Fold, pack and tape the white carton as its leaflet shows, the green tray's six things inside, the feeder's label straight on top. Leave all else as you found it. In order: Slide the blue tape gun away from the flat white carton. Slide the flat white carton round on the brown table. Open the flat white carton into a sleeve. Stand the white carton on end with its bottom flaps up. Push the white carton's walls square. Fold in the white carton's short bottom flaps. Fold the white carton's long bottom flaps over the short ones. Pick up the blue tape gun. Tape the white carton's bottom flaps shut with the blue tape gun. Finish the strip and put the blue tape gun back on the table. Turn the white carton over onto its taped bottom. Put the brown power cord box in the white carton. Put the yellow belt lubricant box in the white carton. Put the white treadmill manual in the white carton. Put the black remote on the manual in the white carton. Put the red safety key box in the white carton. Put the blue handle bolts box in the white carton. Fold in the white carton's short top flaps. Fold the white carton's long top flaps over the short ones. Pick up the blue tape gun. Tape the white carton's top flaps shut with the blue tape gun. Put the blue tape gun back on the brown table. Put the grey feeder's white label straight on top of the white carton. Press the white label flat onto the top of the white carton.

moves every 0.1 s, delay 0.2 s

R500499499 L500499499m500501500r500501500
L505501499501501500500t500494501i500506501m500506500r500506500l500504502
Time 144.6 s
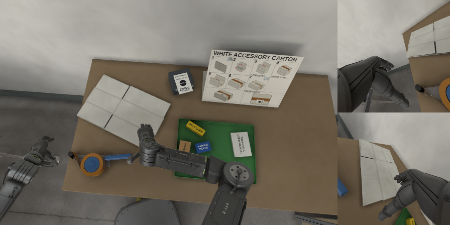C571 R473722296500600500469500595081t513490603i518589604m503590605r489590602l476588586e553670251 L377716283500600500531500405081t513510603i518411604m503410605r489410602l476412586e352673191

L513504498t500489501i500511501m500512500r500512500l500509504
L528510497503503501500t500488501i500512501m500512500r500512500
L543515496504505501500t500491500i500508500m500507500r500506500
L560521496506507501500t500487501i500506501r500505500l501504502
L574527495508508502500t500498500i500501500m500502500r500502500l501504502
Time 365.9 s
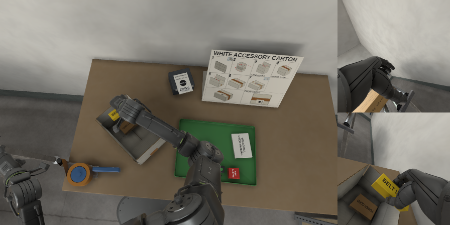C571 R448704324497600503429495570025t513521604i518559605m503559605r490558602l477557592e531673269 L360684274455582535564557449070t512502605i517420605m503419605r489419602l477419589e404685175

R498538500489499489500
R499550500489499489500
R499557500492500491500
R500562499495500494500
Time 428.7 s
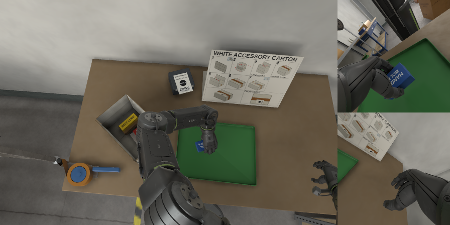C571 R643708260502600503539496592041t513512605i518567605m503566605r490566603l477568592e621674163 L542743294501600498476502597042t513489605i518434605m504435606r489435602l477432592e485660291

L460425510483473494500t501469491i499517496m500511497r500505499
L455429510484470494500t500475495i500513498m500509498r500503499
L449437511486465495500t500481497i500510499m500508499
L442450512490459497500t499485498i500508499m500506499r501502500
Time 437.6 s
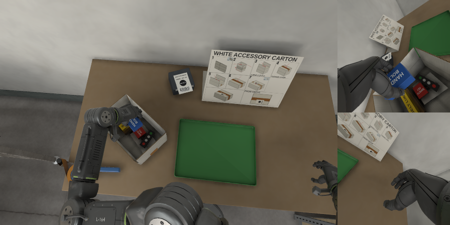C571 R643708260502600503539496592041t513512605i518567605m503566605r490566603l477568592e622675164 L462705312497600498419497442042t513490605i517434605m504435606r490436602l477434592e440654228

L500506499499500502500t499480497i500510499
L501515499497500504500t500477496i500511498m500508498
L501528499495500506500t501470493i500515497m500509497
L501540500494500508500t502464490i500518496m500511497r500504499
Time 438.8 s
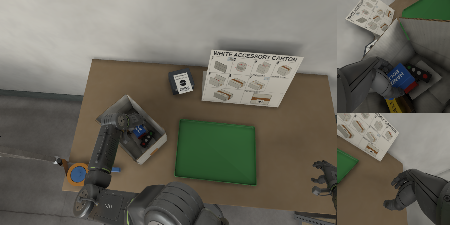C571 R643708260502600503539496592041t513512605i518567605m503566605r490566603l477568592e622675164 L462736312486598489420482443042t513490605i517435605m504435606r489436602l477433592e447663237

L501519499t500479496i500510498m500507498
L500511499t500478496i499511498
L500505499t501470493i499515497m500510497r500504499
Lt502464490i499519496m500512497r500505499
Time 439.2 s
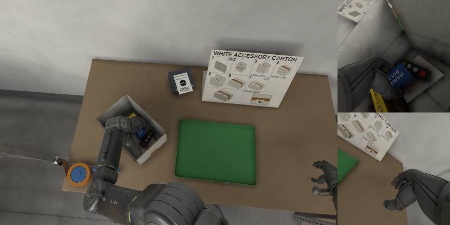C571 R643708260502600503539496592041t513512605i518567605m503566605r490566603l477568592e622675164 L462747312486598489420482443043t513490605i518434605m504435606r489435602l477433592e451667240

Lt503462488i500520495
Lm501512497
Lt502464489i500519496
L500499499t501466490
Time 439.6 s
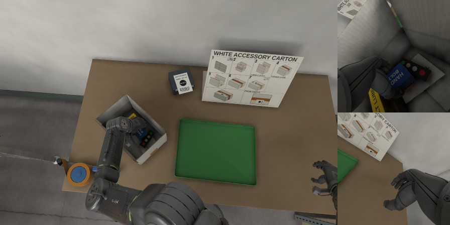C571 R643708260502600503539496592041t513512605i518567605m503566605r490566603l477568592e622675164 L462748312486598490420482442042t513489605i517434605m503435606r489436602l477433592e452667240

Lt500477495i500512498m500508498r500503500
Lt500494500i500503500m500502500r500501500
Lt500501500i500499500m500499500r500499500l500499500
Lt500501500i500498500m500498500r500498500l500498500
Lt500501500i500498500m500498500r500497500l500497500
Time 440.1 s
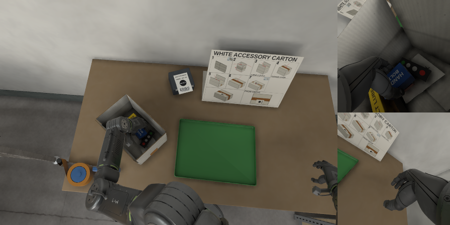C571 R643708260502600503539496592041t513512605i518567605m503566605r490566603l477568592e622675164 L462748312486598490420482442044t513491605i517434605m503434606r489435602l477433592e452667240

Lt500501500i500498500m500497500r500497500
Lt500506499i500494500m500494499r500493500l500493499
Lt500506499i500493500m500493499r500493500
Lt499504500i500495500
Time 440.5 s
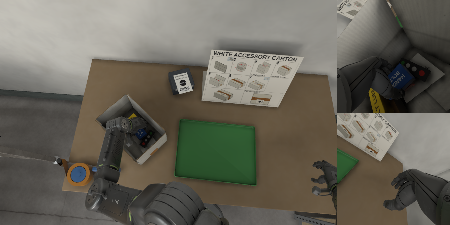C571 R643708260502600503539496592041t513512605i518567605m503566605r490566603l477568592e622675164 L462748312486598490420482442049t513493605i517431605m503431606r489432602l477430592e452667240

Lt499500500i500499500m500498500
hold
hold
Lt500499500
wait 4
L500500499
hold
hold
hold
L500495499
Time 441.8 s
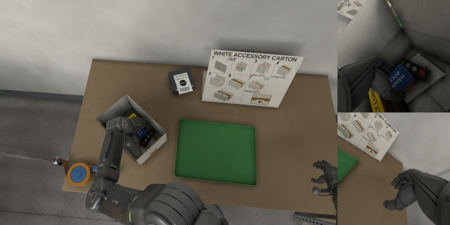C571 R643708260502600503539496592041t513512605i518567605m503566605r490566603l477568592e622675164 L462749312486598490420482442057t513496604i517426605m503426605r489426602l477424591e452667240

L500489499
L499478499
L500467499
L500455499
L500446499
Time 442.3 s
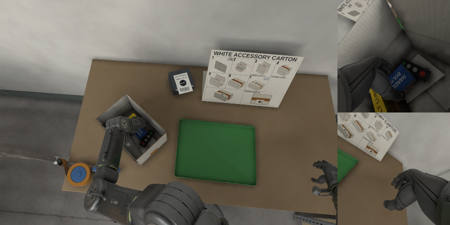C571 R643708260502600503539496592041t513512605i518567605m503566605r490566603l477568592e622675164 L462746312486598490420482442057t513496604i517426605m503426605r489426602l477424591e451666239

L500439499
L500436499
L500436499
L500439499
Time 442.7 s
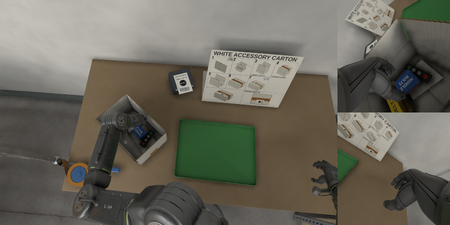C571 R643708260502600503539496592041t513512605i518567605m503566605r490566603l477568592e622675164 L462731312485598490420482442057t513496604i517426605m503426605r489426602l477424591e445660235

L501450498
L501462498
L500477498
L500488499
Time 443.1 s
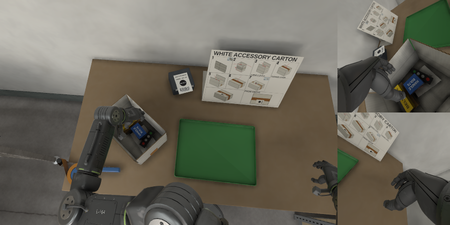C571 R643708260502600503539496592041t513512605i518567605m503566605r490566603l477568592e622675164 L462712313485598490420482442057t513496604i517426605m503426605r489426602l477424591e439653233

hold
hold
hold
R498493499501499500500t500497500i499503500m500503500r500503500l500503500 L508496499500501499500t500496500i500503500m500503500r501502500l500505501
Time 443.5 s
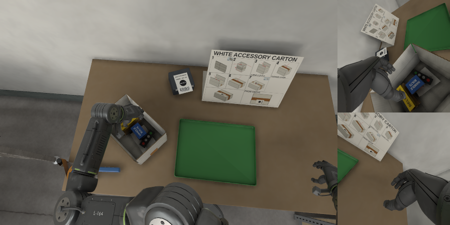C571 R643708260502600503539496592041t513512605i518567605m503566605r490566603l477568592e622675164 L462706312486598490420482442057t513496604i517426605m503426605r489426602l477424591e438652233

R496485499t500492500i499508500m500509500r500509500l500508499 L518493500501502498500t500494500i500505500m500505500r501505500l500507501
R494473499502498499500t500486500i500513500m500514500r500514500l500512498 L534488501501503497500m500505500
R491463499503497499500t500483500i500516500m500517500r500517500l500513496 L548483503502504497500t500495500i501505500m500505500r500505500l500504500
R488452499505496499500t500484499i500515499m500516500r500515499l500512495 L564478504502505495500t500495500i501505500m500505500r500505500l500503500
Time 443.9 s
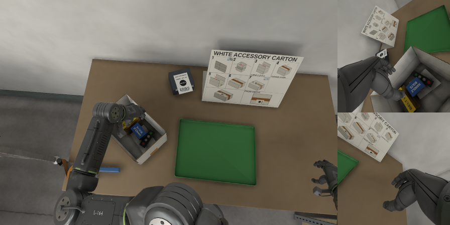C571 R643706260502600504538496592051t513508605i517571605m503571605r490572603l477574592e622674164 L465705313487599490419483443050t513492604i517429605m503429605r490429602l477429592e438652233

R485443500506496499500r500510499l500508496e517488500 L576474505503506494500i500505500m500505500r500505500l500503500
R483434500506495499500i500504499e530477500 L583471505503506493500t500496500i500505500m500505500r500505500l500504500e503501536
R482429500507495499500r500502500e541466501 L587469505503507493500t500496500i500505500m500505500r500505500e504497545
R481427499507494499500e546457502 L588469504503507493500t500496500i500505500m500505500r500505500l500503500e508497552
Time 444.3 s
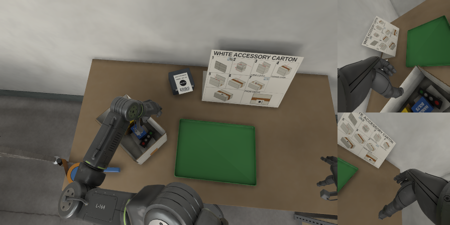C571 R639691261503599509534490593081t513491604i518588604m503589606r490589602l477587586e624673163 L485699314490599493416488447040t513487604i518435605m504435605r490435602l477433592e439653238

R480426499507494499500e546450505 L589469504503507493500t500496500i500505500m500505500r500506500l500503500
R480426499507494499500e544445507 L589469504503507493500t500496500i500505500m500505500r500506500l500504500
R480425498507495499500e541441509 L588469505503507492500t500496500i500505500m500505500r500506500l500504500
R481425498507495499500e537438511 L588469505503507492500t500496500i500505500m500505500r500506500l500504500
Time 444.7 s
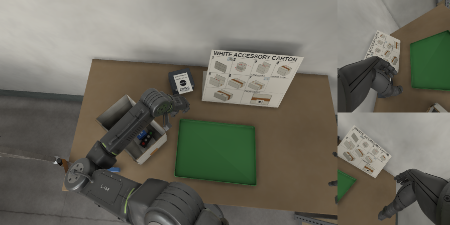C571 R633668262505598517528482594081t513490603i518589604m503589605r490590602l477588586e637661164 L513689317496600497411495454029t513482604i518441605m504441605r490441602l477437592e442653254

R481425498507495499500e533435511 L587469505503507492500t500496500i500505500m500505500r500506500l500505500e545502563
R481425499507494499500e528433511 L587468505503507492500t500496500i500505500m500505500r500506500l500505500e555506558
R480425499507494499500e523430510 L587468506504507492500t500496500i500506500m500506500r500506500l500506500e561504555
R480424498507494499500e517429509 L588468506504507492500t500496500i500506500m500506500r500506500l500506500e568502550
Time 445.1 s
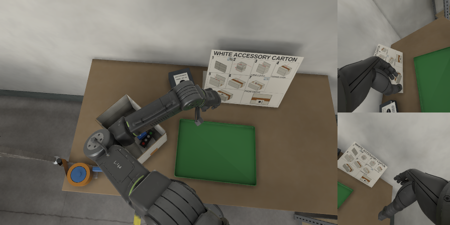C571 R627645262506597525523475594081t513490603i518589604m503589605r490590602l477588586e650643167 L541680318503600499408503461019t513478604i518447605m504447606r490448603l477443592e452653274

R480424498507494499500e512428506 L588468506504507492500t500496500i500506500m500506500r500506500l500506500e572499545
R481426498507495499500e507429503 L589468506503507492500t500495500i500506500m500506500r500505499l500506500e575495540
R482430499507495499500e502432500 L588468505504507493500t500495500i500506500m500506500l500506500e578494533
R483437499506495499500e498438497 L581470505504506493500t500495500l501505500e575494524
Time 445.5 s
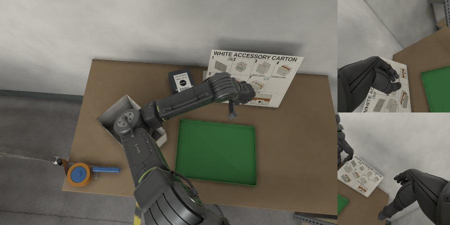C571 R621621262506595532516468593081t513490603i518589604m503589605r490590602l477588586e656621170 L569671321511599502406511468008t513473604i518453606m504453606r490455603l476450592e472654291

R485444499505496500500e496446496 L572473504503506494500t500495500r500501500
R488456498504497500500e495460497 L557479503503504495500t500495500
R491467498504498500500 L541484501502503496500t500495500
R494479499 L525490500t500494498i500503499m500501499
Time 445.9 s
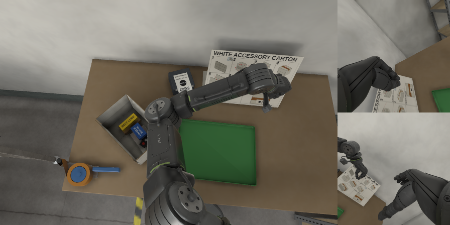C571 R616601263505592538511462592081t513490603i518589604m503589605r490590602l477588586e656597170 L596662323517598504405518475000t513468605i518459605m504459606r490458602l477456592e499652300

R496489499 L512494499501501498500t501492497m500502499
L504498499t500497498i500502499m500500499
L501499499t500496498i499502499m500500499
hold
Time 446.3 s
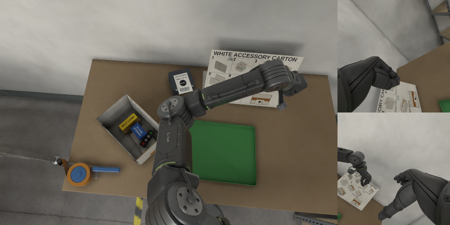C571 R615596263505591540511460591081t513490603i518589604m503589605r490590602l477588586e655594170 L603660323519598505405520477000t513466604i518459605m504459605r490458602l477456592e505651301

Lt501495499m500501500
hold
B500502505
B499505514
B497508525
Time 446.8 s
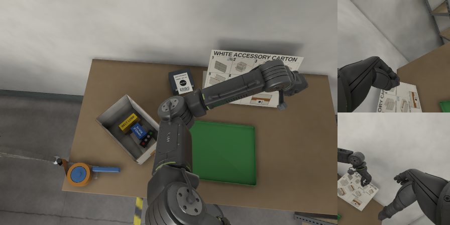C571 R614596263505591540510459591081t513490603i518589604m503589605r490590602l477588586e655594170 L603660323520598505405520477000t512467605i517460605m503459605r490458602l477456592e505651301

B496512535
Lt501495498 B495515545
B494518553
Li501500500 B493520560
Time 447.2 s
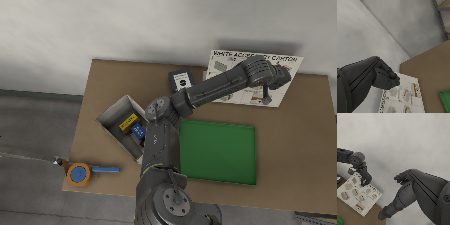C571 R605596271501591541503459591081t513490603i518589604m503589605r490590602l477588586e653594180 L588659331519598507407520469000t512467605i517460605m503459605r490458602l477456592e494651300

B493523567
B492524572
Lt501496499 B491525576
B491526579
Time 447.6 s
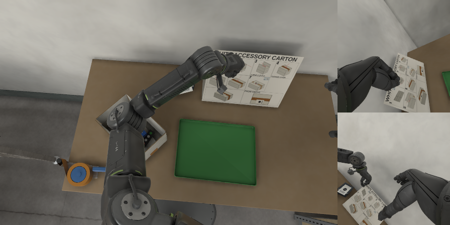C571 R578596288493591540486459590081t513490603i518589604m503589605r490590602l477588586e644594206 L551660343518598510415520452000t512467604i518460605m503459605r490458602l477456592e467652296

B491527581
B491527580
B491527578
B491526576
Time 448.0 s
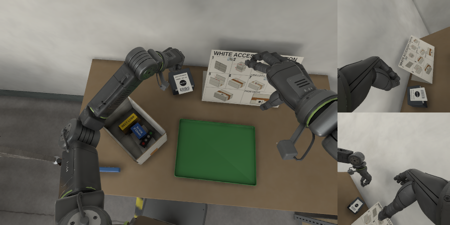C571 R541596301484591537464459584081t513490603i518589604m503589605r490590602l477588586e625594236 L502660348515598514429521433000t512467604i518460605m503459605r490458602l477456592e432652282

B492524572
B493522566
B493519559
B494517551
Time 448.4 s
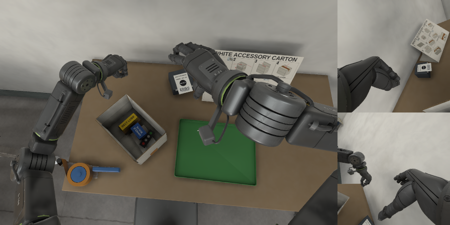C571 R505596305477591533447460574081t513490603i518589604m503589605r490590602l477588586e601594261 L455660342512598517445521419000t512467604i518460605m503459605r490458602l477456592e402652262

B495514543
B497511533
B498508523
B499505513
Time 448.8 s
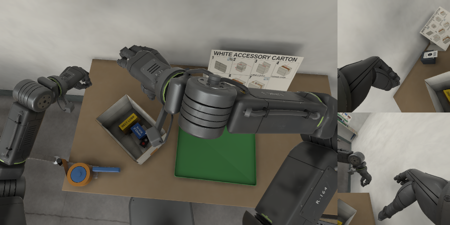C571 R481596302472591529436460566081t513490603i518589604m503589605r490590602l477588586e581594274 L427660332509598518458521412000t512467604i518460605m503459605r490458602l477456592e385652244

hold
hold
hold
hold
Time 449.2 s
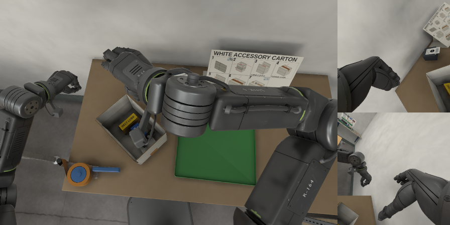C571 R476596302471591528434460563081t513490603i518589604m503589605r490590602l477588586e575594278 L421660329509598519461521410000t512467604i518460605m503459605r490458602l477456592e380652238

hold
hold
R499501498 L500501499
R500505499e500506501 L500504499e501505501
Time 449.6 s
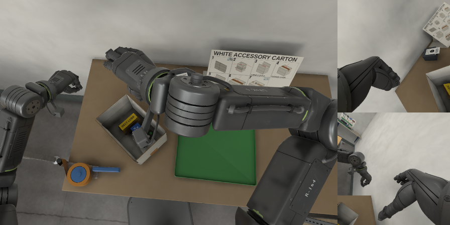C571 R477596302471591528434459564081t513490603i518589604m503589605r490590602l477588586e575594278 L421659329508598519461521410000t512467604i518460605m503459605r490458602l477456592e380652238

R501511499e500513500 L501511499e501512501
R501519499e500521500 L501519499e501520501
R501526499e500527500 L500526499e501526501
R500533499e501532500 L500533499e501530499
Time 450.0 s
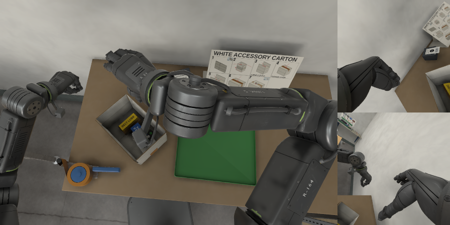C571 R476598302471591528434459563081t513490603i518589604m503589605r490590602l477588586e575595278 L421662329508598519461521410000t512467604i518460605m503459605r490458602l477456592e380653238

R500534498e501533500 L500534499e501531499
R500532498e500532501 L500532498e501530500
R501529498e500530500 L500529498e501529500
R501527498e500528500 L500527498e501528501
